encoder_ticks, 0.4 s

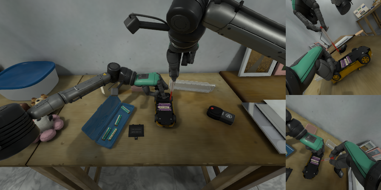R joints 104 29 -68 106 53 -106 71, 567 -59 196, 0 -7 -100, 99 -15 1, 3, tips 14 38 125, 24 55 125, 7 57 125, -10 43 56, -22 42 51. L joints 85 26 -73 63 -39 58 96, 615 -38 60, -1 -59 -80, 4 80 -59, 0, tips 21 -45 80, 17 -48 125, 6 -44 75, -10 -40 66, -22 -39 60. Torso joints 121. Base. Head 5 25. Camera 223 8 417, 74 7 -67, 8 -100 -2
3232,2375,1271,3253,2654,836,2860,3,14,38,125,24,55,125,7,57,125,-10,43,56,-22,42,51,3013,2344,1221,2767,1607,2707,3141,0,21,-45,80,17,-48,125,6,-44,75,-10,-40,66,-22,-39,60,121,0,0,2048,2101,2328

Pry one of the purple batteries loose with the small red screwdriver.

3233,2371,1269,3250,2647,838,2863,0,16,49,121,22,48,122,6,52,123,-11,42,56,-21,41,52,3013,2345,1220,2769,1607,2706,3142,0,21,-44,80,17,-48,125,6,-43,75,-9,-40,66,-22,-39,60,121,0,0,2048,2099,2328
